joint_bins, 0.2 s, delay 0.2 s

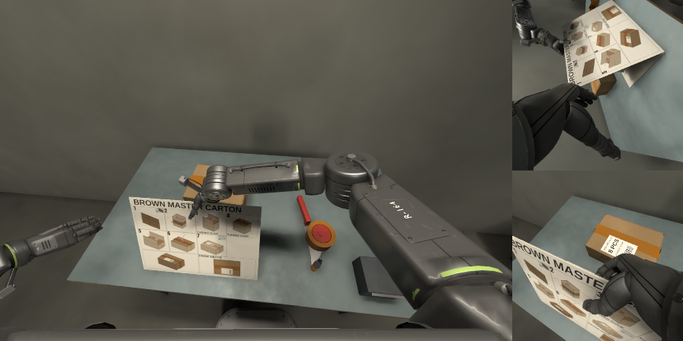R joints 72 2 -101 85 61 -51 110, 419 200 232, -43 54 -72, 87 1 -50, 38, tips 13 13 104, 18 65 105, 3 64 105, -10 65 102, -24 65 92. L joints 34 100 -91 93 30 35 -19, 355 531 221, 67 22 -71, -31 95 0, 81, tips 13 10 103, 18 -89 104, 3 -89 105, -10 -90 103, -23 -88 85. Torso joints 872. Base. Head 0 50. Camera 130 3 778, 64 0 -77, 0 -100 0

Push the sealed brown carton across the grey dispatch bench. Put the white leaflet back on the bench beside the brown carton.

131 128 130 127 132 126 125 126 128 128 128 128 128 128 128 128 128 128 128 128 128 128 128 128 128 128 128 128 128 128 255 128 128 128 128 128 128 128 128 128 128 128 128 128 128 128 128 128 128 128 128 128
